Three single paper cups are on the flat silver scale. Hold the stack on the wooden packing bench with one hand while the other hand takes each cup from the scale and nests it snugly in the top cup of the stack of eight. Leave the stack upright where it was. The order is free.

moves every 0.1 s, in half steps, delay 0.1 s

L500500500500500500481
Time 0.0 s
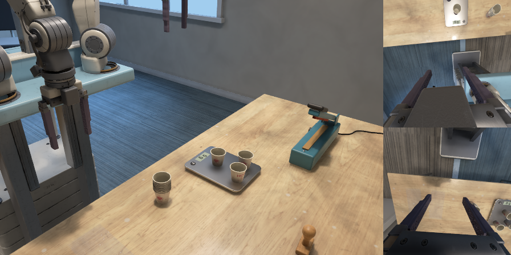C529 R429600407500600500562500579080e382487435 L487555521500600500438500422080e414483520

R506506500504504501500 L507508492
R515514501510510501500 L519522479
R525526500518520504500 L538542462
R536536499526528504500 L553560446
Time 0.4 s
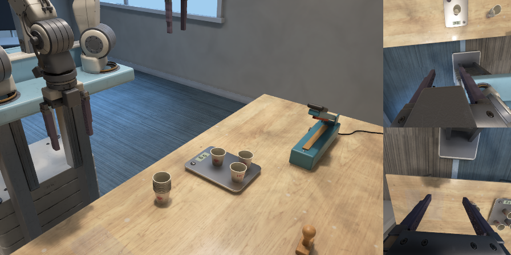C529 R430601407500600503564498577080e384487434 L488557519500600500438500422061e415483520

R542542499530532506500 L563572436
R547546498532534504500 L569578430
R549546499532536504500 L570580428
R549546499532536504500 L570580428
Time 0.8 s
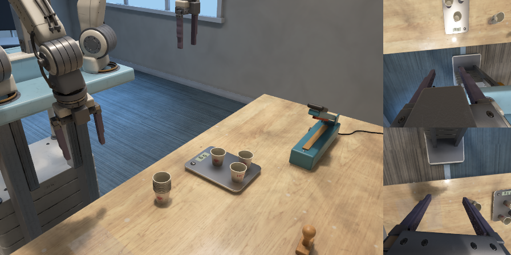C529 R436607407498599517575490565080e393493425 L497567511500600500438500422061e427483519

R551546500534536505500 L570582428
R551546500534536505500 L570580428
R551546498534536505500 L570582428
R551544498532536504500 L570580426
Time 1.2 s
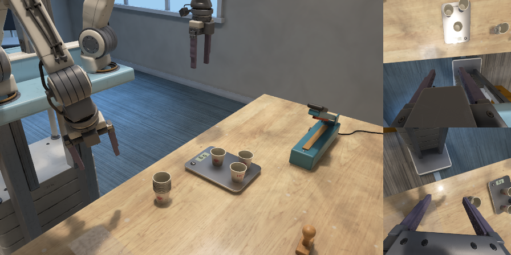C529 R445616407501593538588481543080e403502415 L510581498500600500438500422061e443487514

R551544498532536504500 L570580428
R551544498532536504500 L570580428
R551544498532536504500 L570580428
R551544498532536504500 L570582428
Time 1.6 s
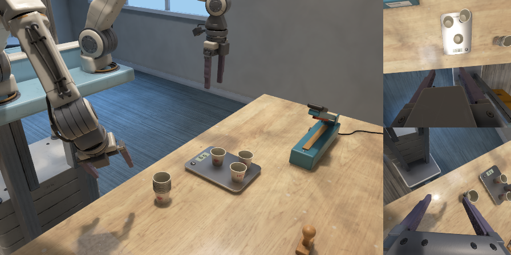C529 R453623407508584553595478521080e410513406 L521595486500600500438500422061e458495507

R551544498534536505500 L570580428
R551544500534536505500 L570582428
R548546501534536505500 L570582428
R545546504532536504484 L569584430
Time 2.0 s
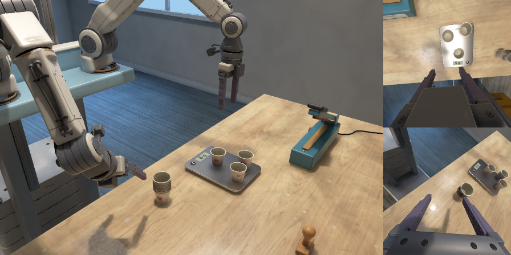C529 R462630407517573566598480497080e414526398 L533608474500600500438500422061e472506499

R542548507532536504500 L566588433
R539548509532536504500 L560594440
R538548512532536504500 L548602449
R535550514532536504500 L538606460
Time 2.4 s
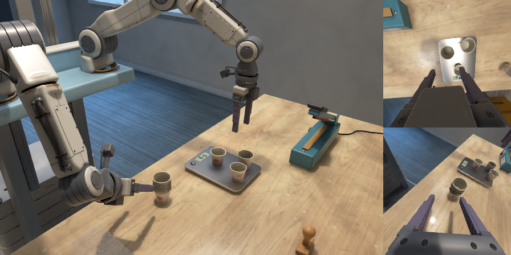C529 R468638408530561573595485474064e417539393 L543622464499600500438500422061e483523491

R533550515532536504500 L526598473
R530550516532536504500 L516580484
R525544514528532505500 L507554492
R518536514524526504500 L503528497
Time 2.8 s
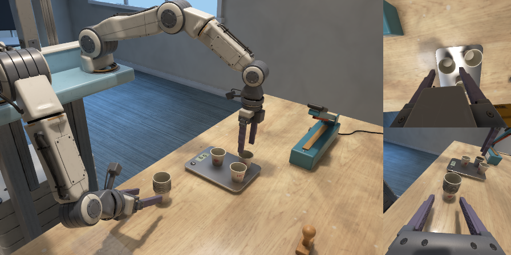C529 R474646410543548576588494454064e419552390 L548638459500600500438500422061e489538487

R511524510
R504514506508508501500
hold
R500500500
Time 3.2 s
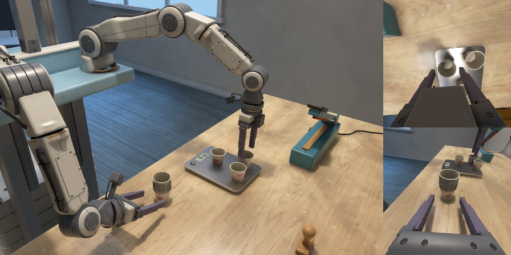C529 R476650412549542576584500446064e419559389 L548640459500600500438500422061e490541486

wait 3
R501500503
R511506518 L500506500
R522512535500500500497 L500514500
R533518553 L500520500
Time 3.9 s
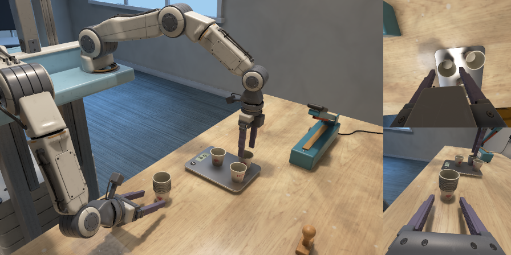C529 R476650412549542576584500445064e419559389 L548640459500600500438500422061e490541486

R540520559500502500497 L500522500
R533518553 L500518500
R526514542500500500497 L499514502
R515508524
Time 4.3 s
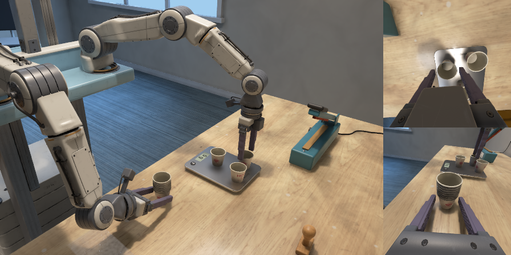C529 R482653421550542576584500445058e424561394 L548643459500600500438500422061e490543486

R507504511500500500497
hold
R500500500500500500497 L500500500
hold
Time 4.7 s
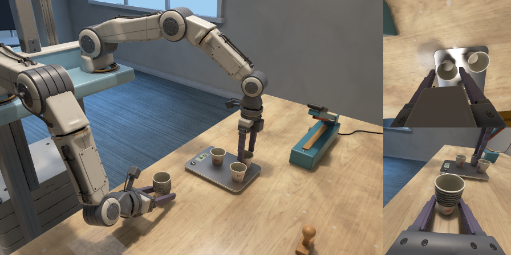C529 R484654424550542576584500445052e426562396 L548644459500600500438500422061e490544486

R500498500500500500497
hold
R500500500500500500497
R500500500 L498500499500500500497
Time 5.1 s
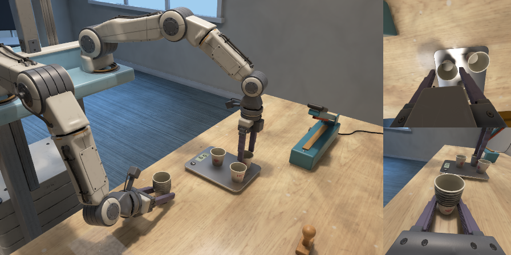C529 R484654424550542576584500445046e426562396 L548644459500600500438500422061e490544486

L499500497500500500496
R500500500500500500496
R500500500500500500509 L501500498500500500497
L500500500
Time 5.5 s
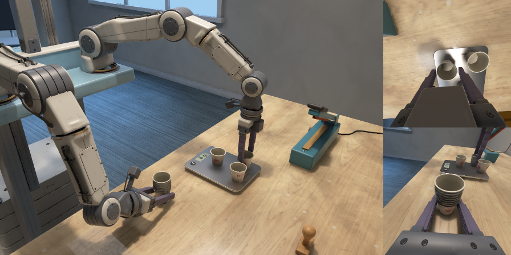C529 R484654424550542576584500445045e426562396 L548644459500600500438500422057e490544486

L500500500500500500497
hold
hold
hold
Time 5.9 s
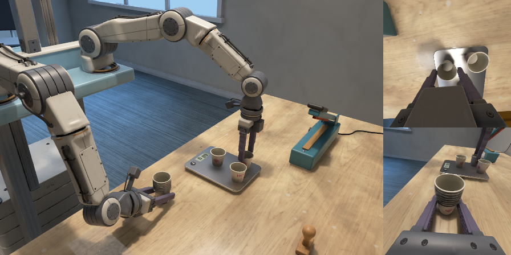C529 R484654424550542576584500445045e426562396 L548644459500600500438500422052e490544486

hold
hold
hold
hold
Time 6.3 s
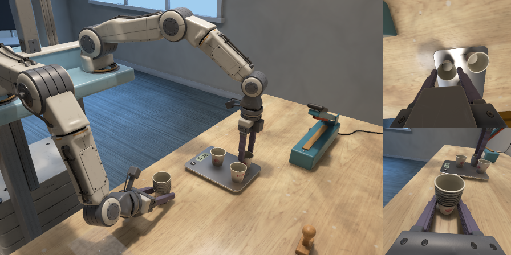C529 R484654424550542576584500445046e426562396 L548644459500600500438500422052e490544486

L500500500500500500497
L500500500500500500509
hold
L500500500500500500497
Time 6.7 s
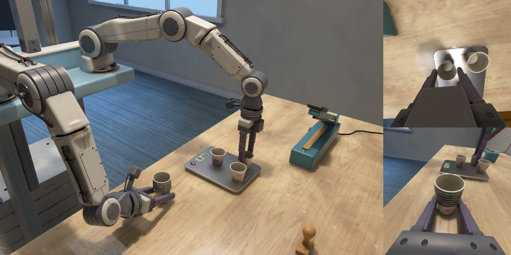C529 R484654424550542576584500445046e426562396 L548644459500600500438500422051e490544486

L500500500500500500509
hold
L500500500500500500497
hold
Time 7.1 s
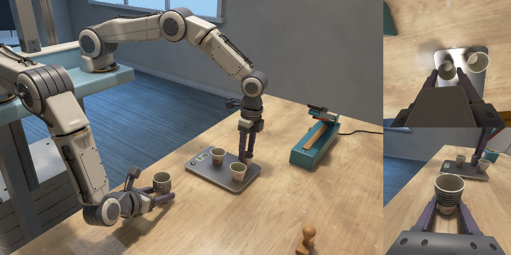C529 R484654424550542576584500445046e426562396 L548644459500600500438500422049e490544486

hold
hold
hold
hold
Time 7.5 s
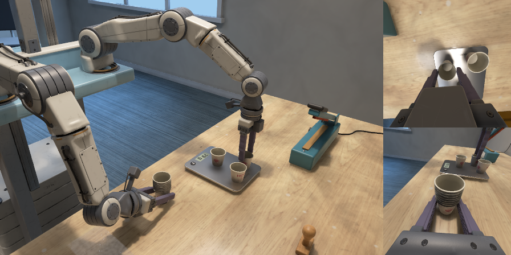C529 R484654424550542576584500445046e426562396 L548644459500600500438500422047e490544486

hold
hold
hold
hold
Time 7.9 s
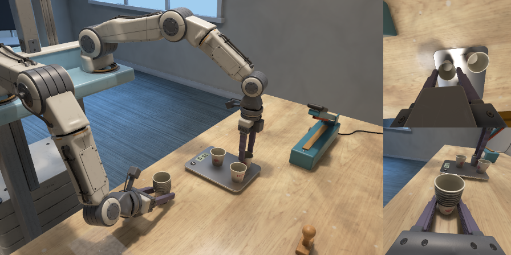C529 R484654424550542576584500445046e426562396 L548644459500600500438500422047e490544486

hold
hold
hold
hold
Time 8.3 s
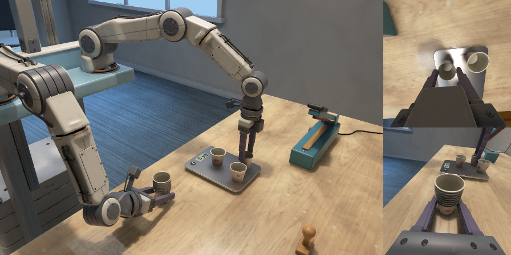C529 R484654424550542576584500445046e426562396 L548644459500600500438500422047e490544486

L499474502
L496444499
L484410491
L464396480
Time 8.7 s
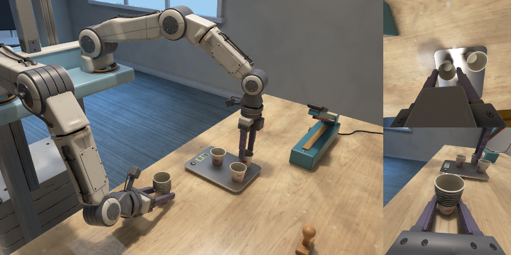C529 R484654424550542576584500445046e426562396 L548641459500600500438500422047e490542486

L435408462
L409432449
L390462437
L381480432
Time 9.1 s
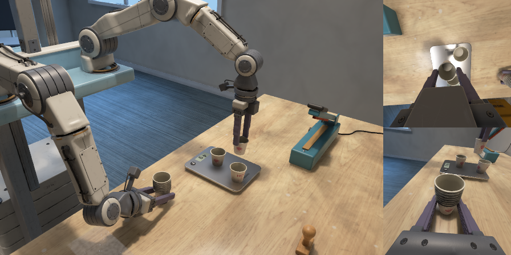C529 R484654424550542576584500445046e426562396 L539626454500600500438500422047e483528485

L378488430
L376492430
L376492430
L376492430
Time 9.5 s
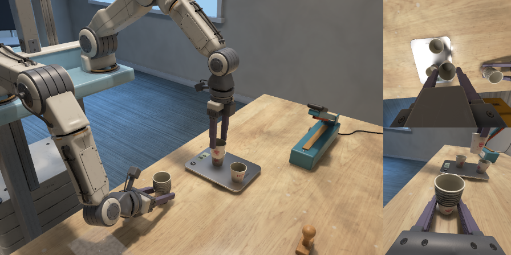C529 R484654424550542576584500445046e426562396 L520623443501600500438500422047e472518479

L376492430
L376492430
L378494430
L385496435
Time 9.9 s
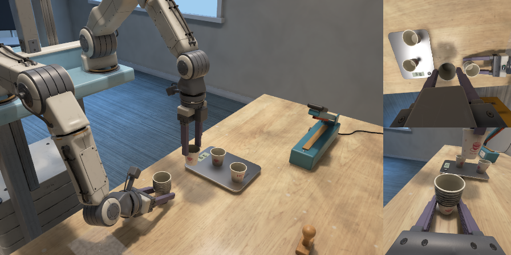C529 R484654424550542576584500445046e426562396 L500622431500600500438500422047e461512473

L406506446
L433516461
L463518479
L482510490
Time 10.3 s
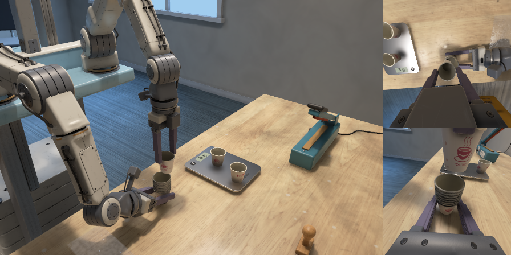C529 R484654424550542576584500445046e426562396 L484623422500600500438500422047e453511468

hold
hold
L500500500
hold
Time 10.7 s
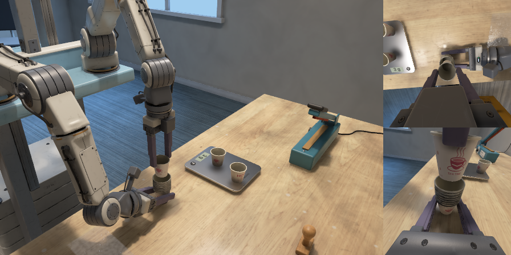C529 R484654424550542576584500445046e426562396 L481624420500600500438500422047e452512467

L500506500
L500518500
L500534500
L500548500
L500554500
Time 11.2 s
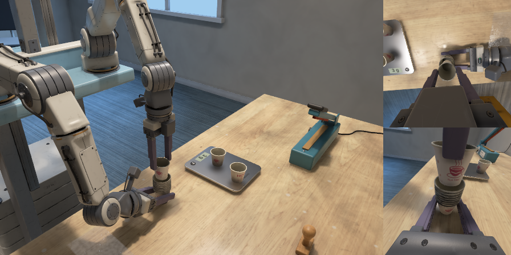C529 R484654424550542576584500445046e426562396 L481627420500600500438500422047e452513466

L500554500
L500546500
L500534500
L501522498500500500514
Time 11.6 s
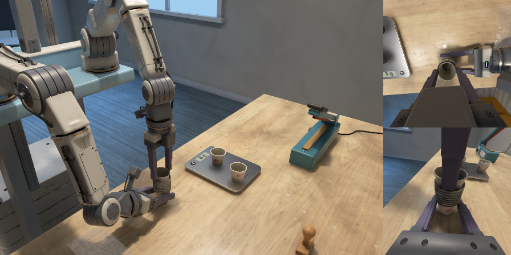C529 R484654424550542576584500445046e426562396 L481636420500600500438500422047e454518463

hold
L500506500
hold
hold
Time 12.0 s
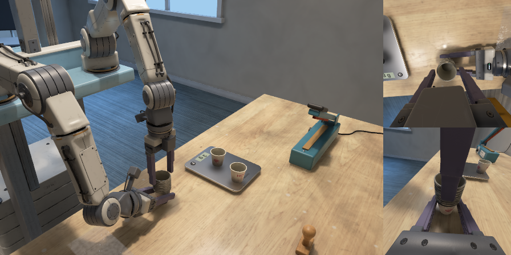C529 R484654424550542576584500445046e426562396 L481638420500600500438500422061e455520462

hold
L506472502
L515448505
L551446519
L589464531
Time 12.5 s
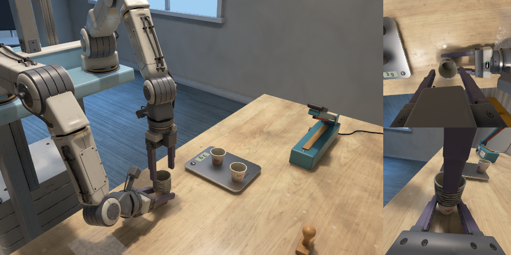C529 R484654424550542576584500445046e426562396 L483633421500600500438500422061e455518463

R500502500 L620488544
L634500548
L637506551
L639508550
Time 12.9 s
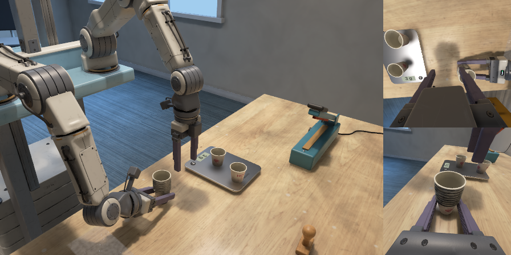C529 R484654424550542576584500445046e426562396 L501631427500600500438500422061e462519468

L639510550
L638512549
L635518550
L625528547
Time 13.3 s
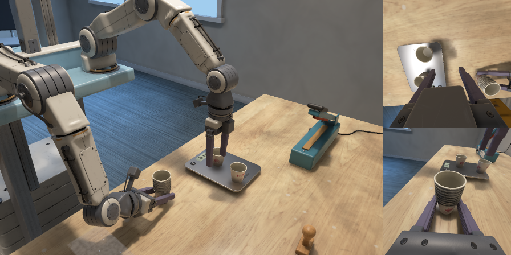C529 R484654424550542576584500445045e426562396 L524632435499600500438500422061e474527473

L596540536
L560548522
L529538509
hold
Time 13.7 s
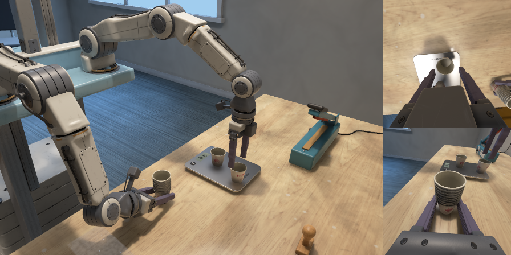C529 R484654424550542576584500445045e426562396 L538639441499600500438500422061e484540476

hold
hold
hold
L500508500
L500518500500500500497
